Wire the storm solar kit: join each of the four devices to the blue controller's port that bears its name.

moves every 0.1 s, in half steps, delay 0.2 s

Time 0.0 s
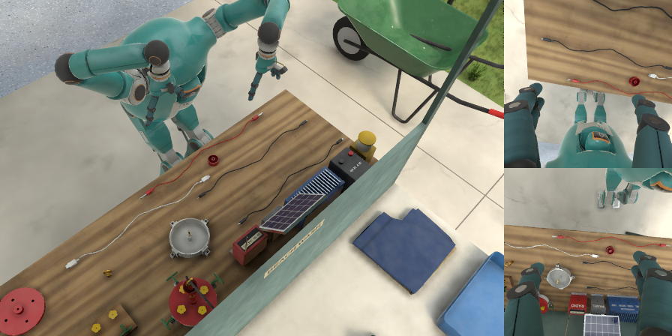C555 R445775497500600500561500579126t500425646i512574647m488574647e376742504 L528788542500600500439500421126t500575645i512426647m488426647e536747614

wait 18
Rt500501500i500499500m500499500 Lt500499500i500501500m500501500
R504504500t500509500i500491500m500491500 L504502503t500491500i500509500m500509500
R508508498t500512500i500488500m500488500e506504490 L507506505t500488500i500512500m500512500
Rt500511500i500489500m500489500e506506490 Lt500489500i500511500m500511500
Rt500508499i500490499m500490499 L503502501t500492500i500511500m500511500
Rt500507500i500489500m500489500 Lt500493500i500511500m500511500
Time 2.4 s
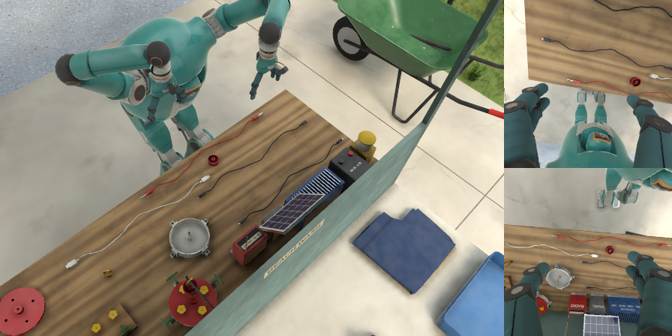C555 R447776497500600500561500579112t500435646i512564647m488564647e377742504 L528789543500600500439500421112t500565646i512436647m488436647e536747615

Rt500506500i500489500m500489500 Lt500494500i500511500m500511500
Rt500506500i500488500m500488500 Lt500494500i500511500m500511500
Rt500507499i500489496m500489496 Lt500494500i500511497m500511497
Rt500508500i500489492m500489492 Lt500493500i500511493m500511493
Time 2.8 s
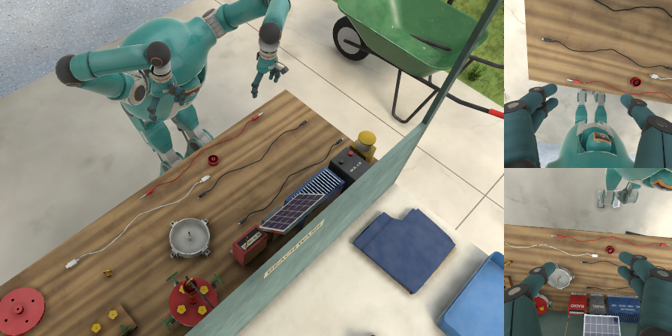C555 R446776497500600500561500579091t500443646i512551647m488551647e377742503 L528789543500600500439500421091t500557646i512449647m488449647e536748615

Rt500508500i500487485m500487485 L496502497499498503500t500492500i500512487m500512487
Rt500509497i500488487m500488487 L491504496495498507500t500491497i500512486m500512486
Rt500509494i500489492m500489492 L485504490492496511500t500491494i500511491m500511491
Rt500509490i500490497m500490497 L479504487491492516500t500491491i500510496m500510496
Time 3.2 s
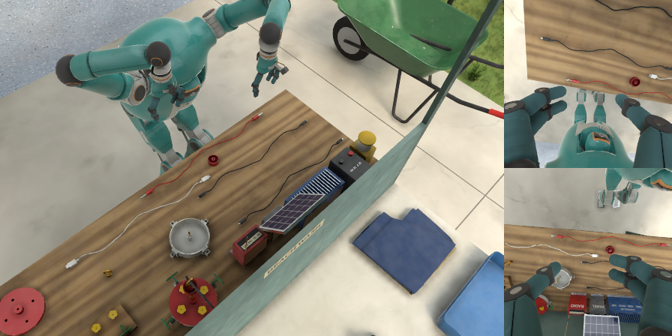C555 R446776497500600500561500579065t500452646i512534636m488534636e377742503 L528789543498600499440498420067t500549646i512464637m488464637e536748615

Rt500512486i500494499m500494499 L472506483488490520500t500490488i500509499m500509499e508504510
Rt500511490i500495500m500495500 L469506481487488526500t500489489i500506499m500506499e509506513
Rt500508494i500495500m500495500 L462502477485484531500t500491492i500506499m500506499e514512513
Rt500506498 L458498473484480536500t500493497e517516514
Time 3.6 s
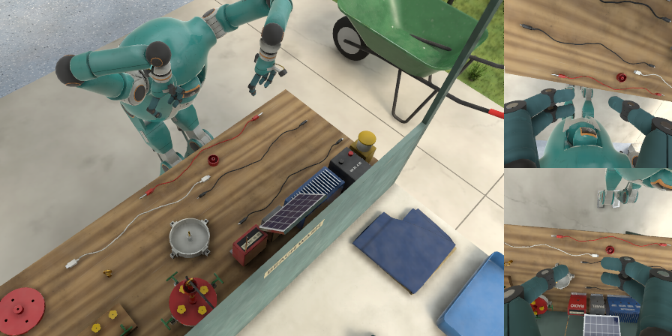C555 R446776497500600500561500579041t500467633i512524631m488524631e377742503 L523790539486599491445484418042t500535635i512476631m488476631e538749617

Rt500505500 L454488471482478542500t500494499e517516518
Rt500506500 L453480469482474546500t500495500i500501500m500501500e518518520
Ri500499499m500499499 L455472468483470553500e519518522
Rt500507497i500495498m500495498 L459462468486466558500t500494498i500503499m500503499
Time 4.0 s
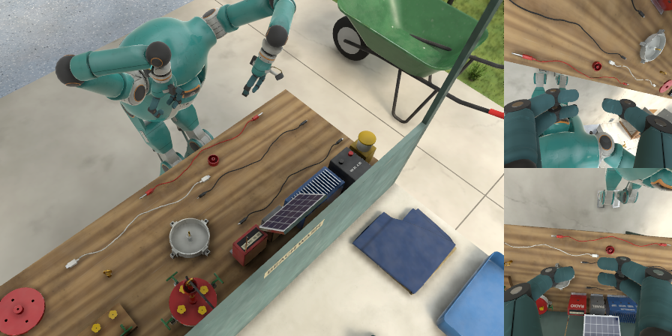C555 R446776497500600500561500579029t500474630i512520631m488520631e377742503 L512788533461589475467461414029t500526629i512480630m488480630e541752619

Rt500501499i500498499m500498499 L467450466489462563500t500496500i500500501m500500501
Rt500505497i500495498m500495498 L478442464490458569500t500496499i500503499m500503499
Rt500500501i500502501m500502501 L491434466492456573500t500493497i500506497m500506497e520526532
L508428468497454577500t500500501i500499500m500499500e517522534
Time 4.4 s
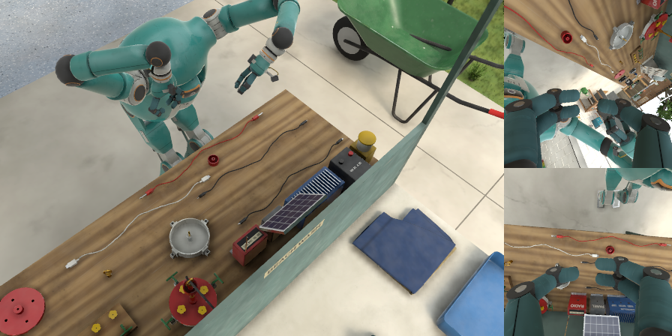C555 R446776497500600500561500579020t500480628i512517629m488517629e377742503 L504780526440567456504448415023t500521628i512482630m488482630e545757624

Rt500498502 L528424468502452581500e518526533
Ri500502501m500502501 L550428470505450587500e518528533
L572438474507448592500e517530539
L591450479511448594500
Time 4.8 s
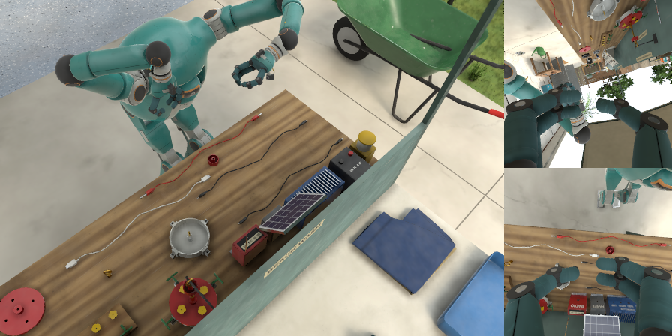C555 R446775497500600500561500579022t500480629i512519630m488519630e377742503 L507761517433522429565471430021t500520629i512482630m488482630e549762631

L607466487514448595500
L621488495517448596500
L631514505519448597500
L632536516519448597500
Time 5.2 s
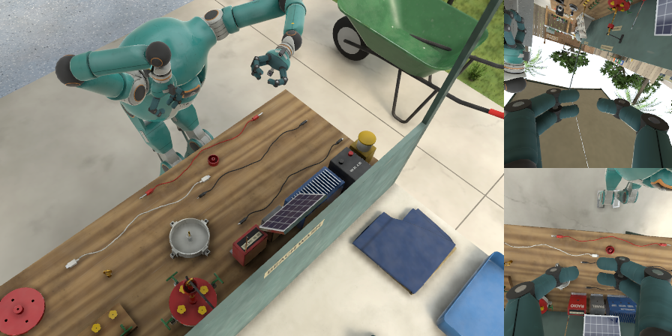C555 R446776497500600500561500579023t500479629i512519631m488519631e377742503 L528751513463491408586534462023t500520630i512481630m488481630e553768639

L619552521520448590500
L590554521521452571500e501510522
R500500500 L565546519521456550500e499502507
L559544520525456537500e499496498
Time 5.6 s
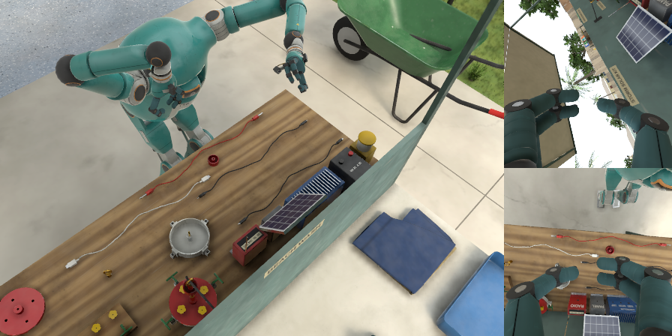C555 R447776497500600500561500579023t500479629i512519631m488519631e377742503 L556760516507495400550586499023t500520630i512481630m488481630e554773648

L567552529528454530500e498494496
L566560541530454529500e498494496
L559566549534458529500e500498496
L544564555536462528500e501500497
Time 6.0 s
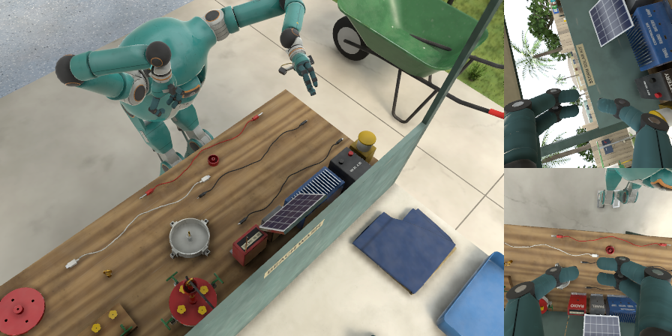C555 R447776497500600500561500579023t500479629i512519631m488519631e377742503 L571772522537519409520594528023t500520630i512481630m488481630e554773649

L530570563539466529500e500498496
L519568567539468529500e500498496
L515564572539472529500e500500500
L523574579538472532500e503508501
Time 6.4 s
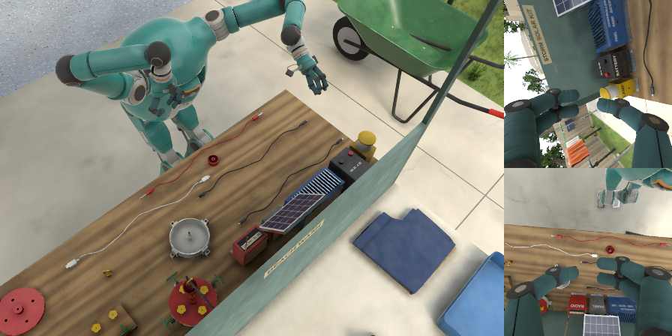C555 R447776497500600500561500579023t500479629i512519631m488519631e377742503 L579785534551547428492586551023t500520630i512481630m488481630e554773648

L541588591539468538500e506520503
L552600602539468545500e509530504
L547598602535470547500e508534514
L534586598530474543500e507532512
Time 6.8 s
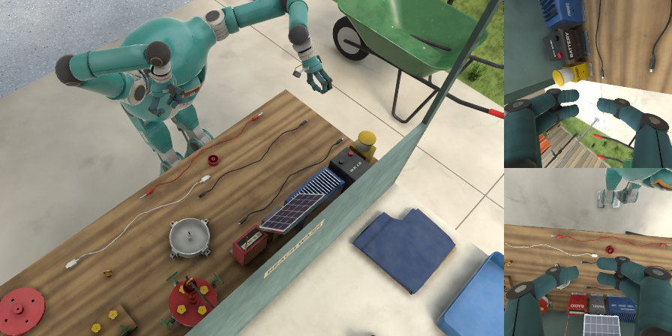C555 R446776497500600500561500579023t500479629i512519631m488519631e377742503 L586805555546580462456558568023t500520630i512481630m488481630e554775649

L520572590527478540500e506528511
L510560577522482536500e505526509
L504546564517486532500e504522507
L499540556515488526500
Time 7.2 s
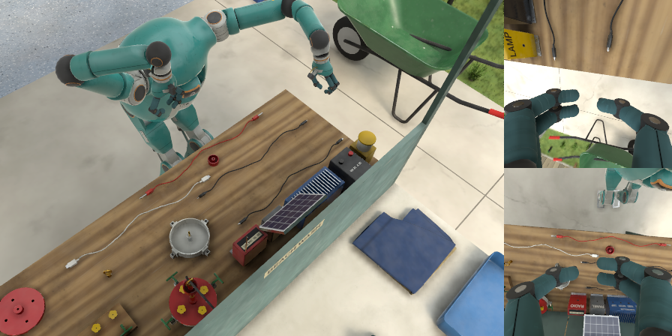C555 R447775497500600500561500579023t500479629i512519631m488519631e377742503 L592824576522597488430524567023t500520630i512481630m488481630e556782652

L499528544512492521500
L498518533509494516500
L498512522506496511500
L499506510503498505500
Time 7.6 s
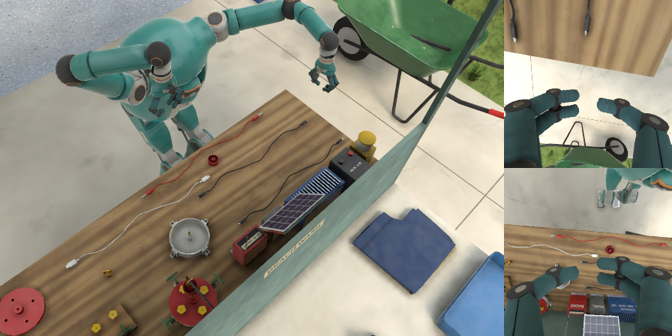C555 R447776497500600500561500579023t500479629i512519631m488519631e377742503 L591831588504600498422504563023t500520630i512481630m488481630e556786654

L499502503
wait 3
R502502499502500499500
R504504500504498495500
R509506500509496491500
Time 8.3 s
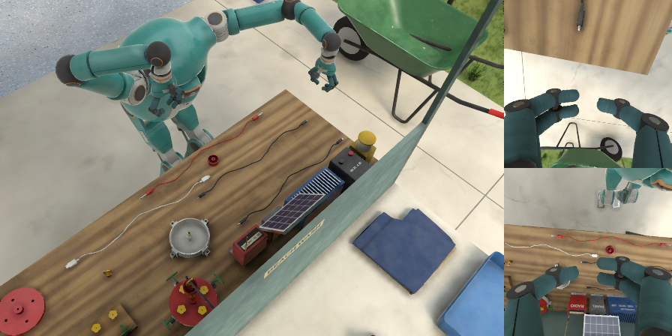C555 R447776497500600500561500579023t500479629i512519631m488519631e377742503 L591832590500600500421500561023t500520630i512481630m488481630e556786654

R515508498512496484500e489514488
R520510498516496480500e485516485
R522512499520494478500e482524480
R529512498522494474500e483530473
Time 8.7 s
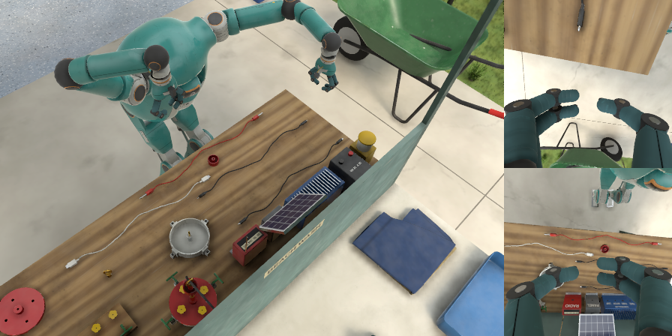C555 R449777497506600506559492580023t500479629i512519631m488519631e375744501 L591832590500600500421500561023t500520630i512481630m488481630e556786654

R536510499526494468500e481536469
R540506498529494461500e480542468
R545504498532494459500e481548465 L500502500
R549498498533496457500e485554460
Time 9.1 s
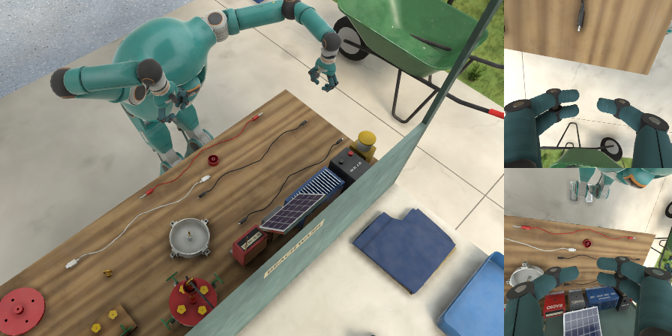C555 R456779497525594523552467579023t500479629i512519631m488519631e372750496 L591832590500600500421500561023t500520630i512481630m488481630e556786654

R555492497536498453500e487560459
R560488492538500449500e492566456
R564484487541502450500e498572455
R565480482543506449500e505574456
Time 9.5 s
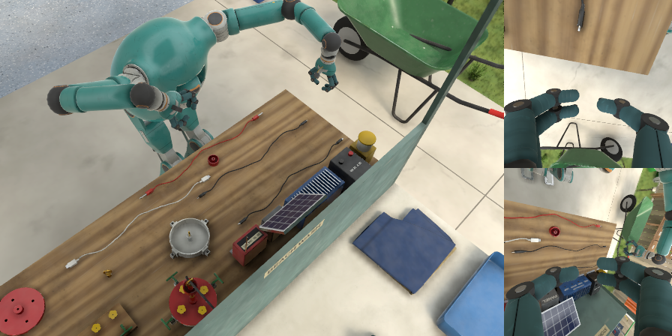C555 R467778498552572545533434568023t500479629i512519631m488519631e368762488 L591833590500600500421500561023t500520630i512481630m488481630e556786654

R569482476545512450500e513580457
R576482472547516453500e523586455
R579490465548518459500e531588458
R585498464550520466500e545582461
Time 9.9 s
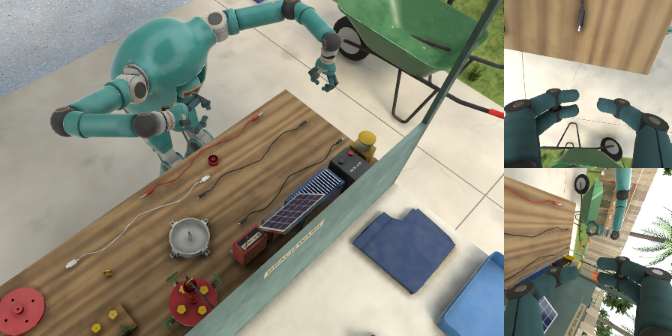C555 R480774495572537558508411545023t500479629i512519631m488519631e369777478 L591832590500600500421500561023t500520630i512481630m488481630e556786654

R591514466550524475500e552580466
R597534474549526485500e564582471
R603550484547526494500e570578477
R607566500546524504500e580570483
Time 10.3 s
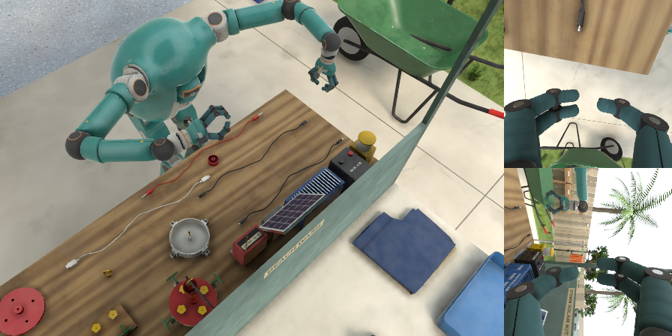C555 R501772487586489550484402506023t500479629i512519631m488519631e379796470 L591833590500600500421500561023t500520630i512481630m488481630e556786654

R602566519540522514500e577554490
R584554531535520522500
R558532530531520526500e551506497
R535518522525520532500e535484497
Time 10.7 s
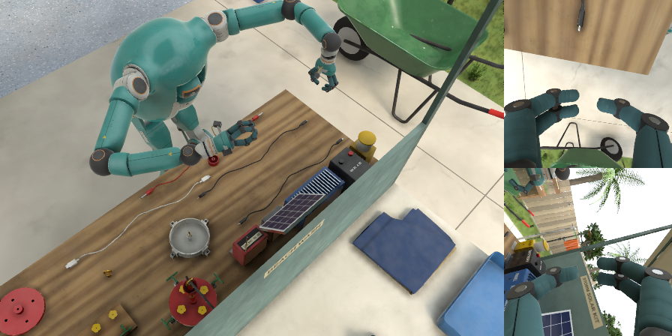C555 R521783486592477531483404480023t500479629i512519631m488519631e395811466 L591833589500600500421500561023t500520630i512481630m488481630e556786654

R521518509519520538500e526472497
R514528497509522541500e524474498
R513544486497522545500e530480500
R513562482490516549500e537488500
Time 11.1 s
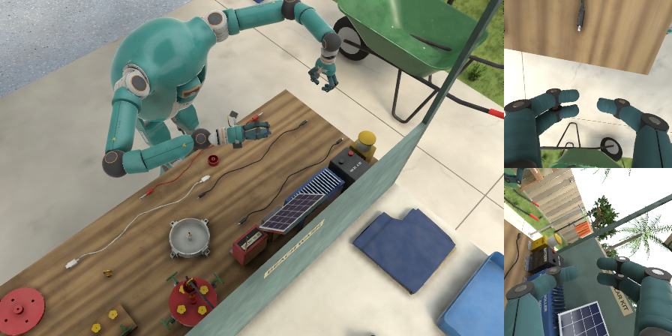C555 R532790492599493514499408462023t500479629i512519631m488519631e405810465 L591833590500600500421500561023t500520630i512481630m488481630e556786654

R512574484485508552500e542494502
R505580493481502556500e548496503
R496578502482494558500e549492505
R488580511487490560500e547490506
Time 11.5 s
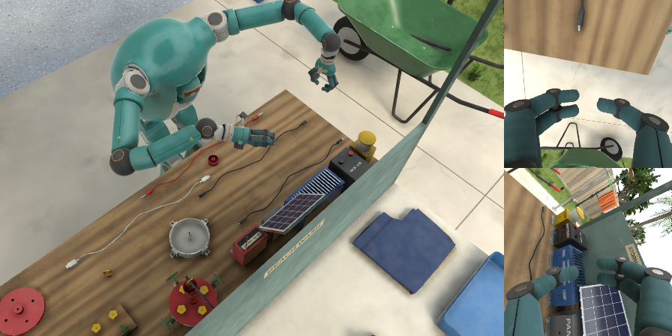C555 R535804488595532499529411465023t500479629i512519631m488519631e412807465 L591833590500600500421500561023t500520630i512481630m488481630e556786654

R478574514494490560500
R470570512504496562500e547472511
R464560506511506560500e543462511
R464546497512516555500e538458511
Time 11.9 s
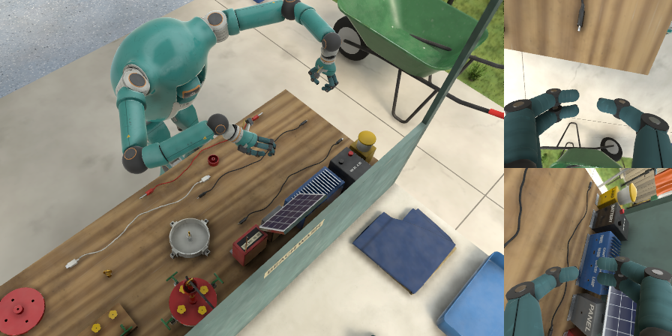C555 R532822490572569500567430476023t500479629i512519631m488519631e422805466 L591832590500600500421500561023t500520630i512481630m488481630e556786654

R463532491511522549500e532456512
R463518486508524544500e527458512
R464510485505524538500e522464511
R467508486504522532500e519468510
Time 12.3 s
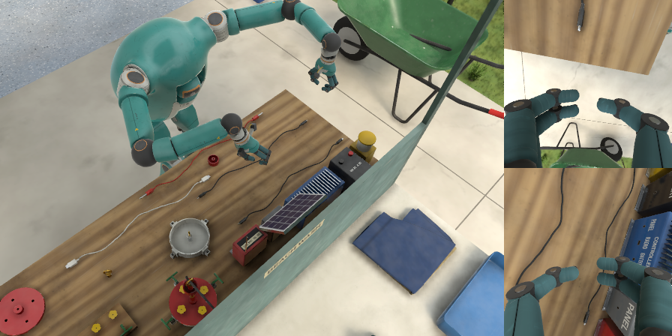C555 R523833489539592501586465464023t500479629i512519631m488519631e430796469 L591833590500600500421500561023t500520630i512481630m488481630e556786654

R471496489504520528500e517468511
R472492490502518524500e512472509
R476496493502516520500e511480508
R483494494500512516500e508484507
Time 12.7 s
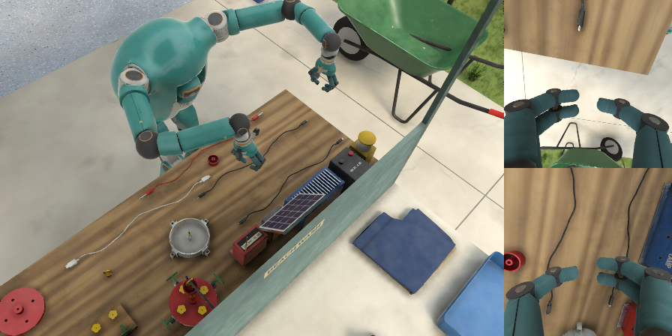C555 R515834486514599500585488448023t500479629i512519631m488519631e435789471 L591832589500600500421500561023t500520630i512481630m488481630e556786654

R488490495500508512500e506484506
R489498497500506509500e502488504
R495498498500504504500
R499498498
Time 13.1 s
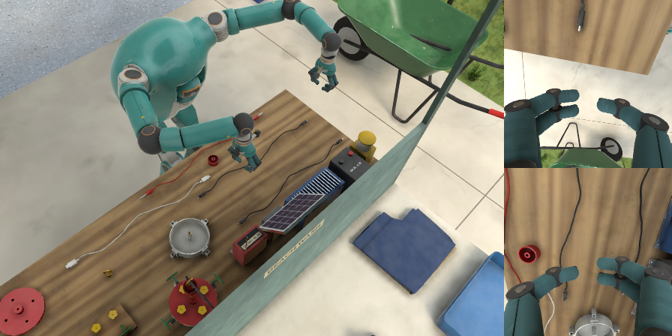C555 R511833485503600500580498441023t500479629i512519631m488519631e436785473 L591832589500600500421500561023t500520630i512481630m488481630e556786654

hold
R500500500
hold
B501500499
B509498495
B523494488
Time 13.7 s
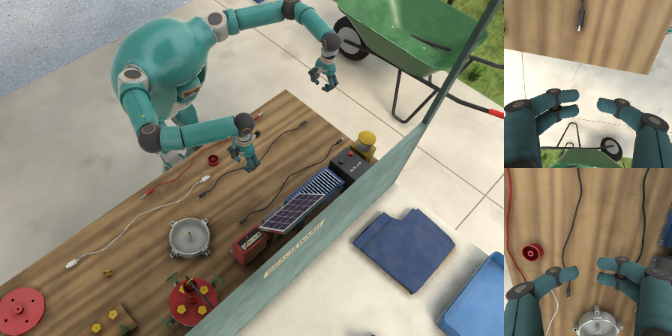C555 R510832485500600500579500439023t500479629i512519631m488519631e437784473 L591833590500600500421500561023t500520630i512481630m488481630e556786654

B538490481
B549487475
B554486472
B553486472
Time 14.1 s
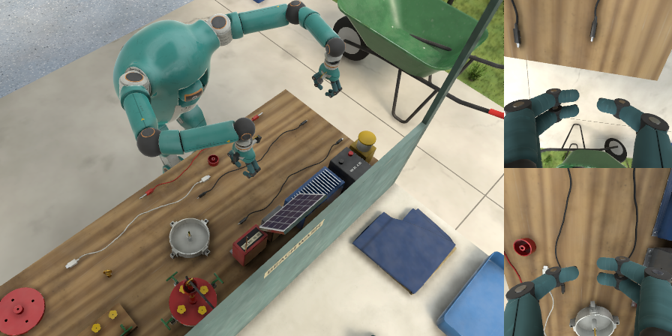C555 R511832475500600499577499436023t500479629i512519631m488519631e438784465 L596832578500600500423501564023t500520630i512481630m488481630e563786643

B547488475
B537491480
B523494488
B509497495
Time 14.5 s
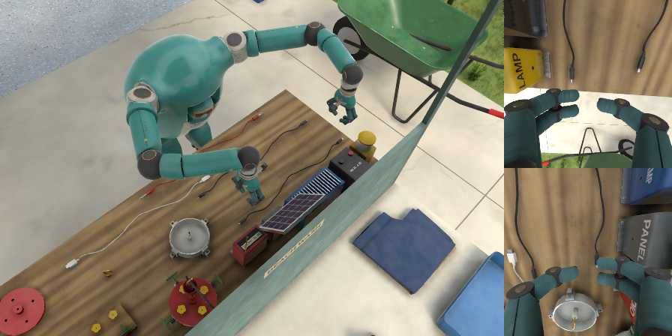C555 R514833449500600500571500430023t500479629i512519631m488519631e440784446 L607833544500600500429500570023t500520630i512481630m488481630e580786612

hold
hold
hold
hold
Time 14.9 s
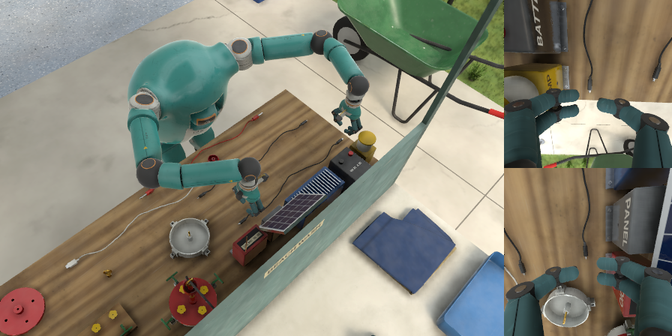C555 R514833442500600500570500428023t500479629i512519631m488519631e440784440 L610833534500600500430500572023t500520630i512481630m488481630e584786603

hold
hold
R498502501 L499502503
R498520501 L501520502
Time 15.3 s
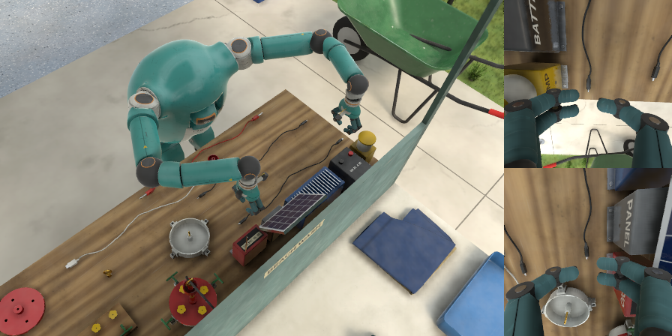C555 R514833442500600500570500428023t500479629i512519631m488519631e440784441 L609833535500600500430500572023t500520630i512481630m488481630e584786604

R497540499 L502540504
R496552500500498500500 L503550505500498500500
R494552501 L504548507
R496540500 L503540505
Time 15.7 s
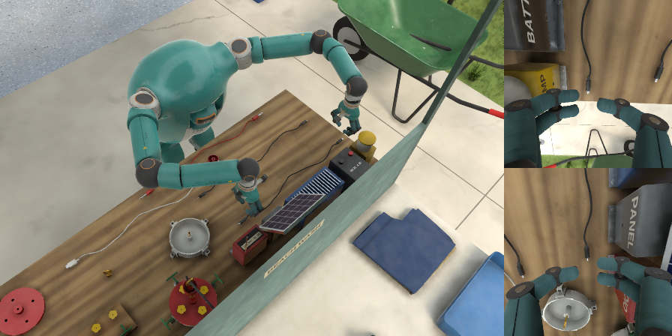C555 R514837442500600500570500428023t500479629i512519631m488519631e440786440 L610837535500600500430500572023t500520630i512481630m488481630e584788605

R498528501 L502528504
R498514501 L501514502
hold
hold
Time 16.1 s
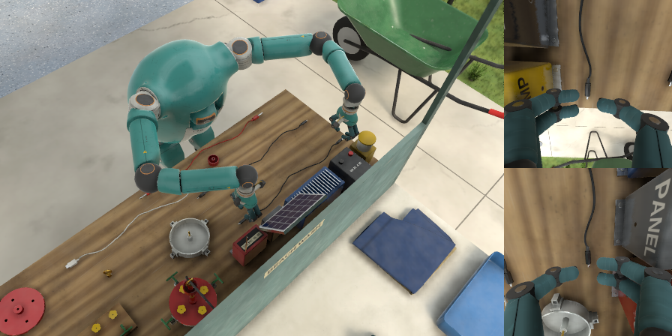C555 R513846442500600500571500429023t500479629i512519631m488519631e438790439 L610845537500600500430500571023t500520630i512481630m488481630e584791606

hold
R502518499 L500518500
R502536499 L499536498
R500548500 L497546499501498502500
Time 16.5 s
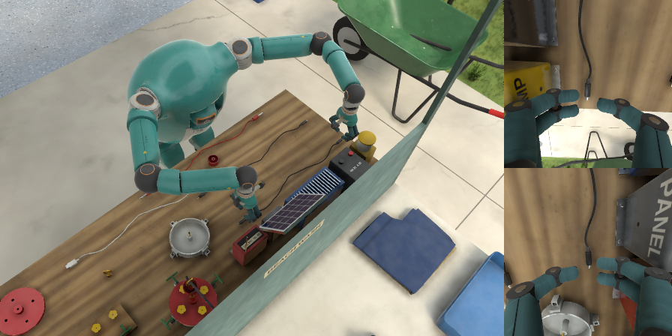C555 R513846442500600500571500429023t500479629i512519631m488519631e438790439 L610846537500600500430500571023t500520630i512481630m488481630e584791606

R500548500500498500500 L500546500
R500544500e502514499 L500544500
R500536500 L500536500
R500524500 L500526500
